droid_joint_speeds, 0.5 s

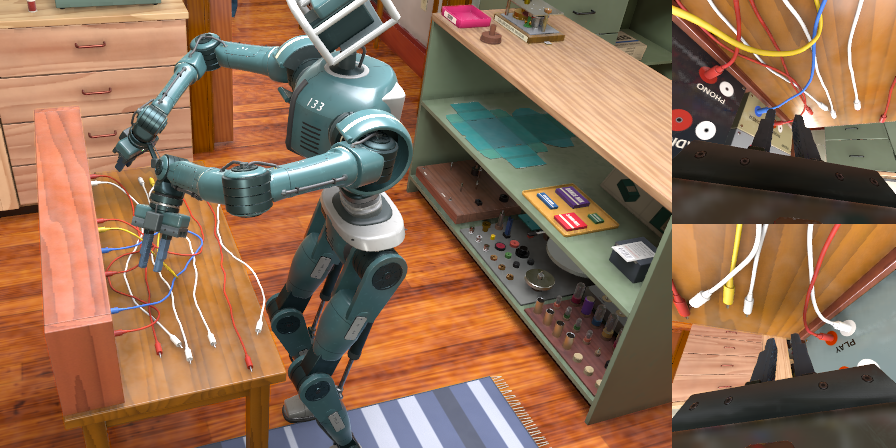R joints 81 53 -98 104 47 -86 109, 515 -336 949, 36 -44 -82, 78 63 0, 21. L joints 97 22 -112 98 -114 91 -50, 513 152 984, 36 44 -82, -77 64 0, 25. Torso joints 456. Base. Camera 618 1392 1979, -32 -75 -58, -94 35 7

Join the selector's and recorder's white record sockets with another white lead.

[-0.05, -0.13, 0.04, -0.08, 0.16, -0.36, 0.58, 0.81, -0.06, 0.46, -0.11, 0.14, -0.02, 0.04, 0.30, 0.77, 0.000, 0.000, 0.000, 0.000]
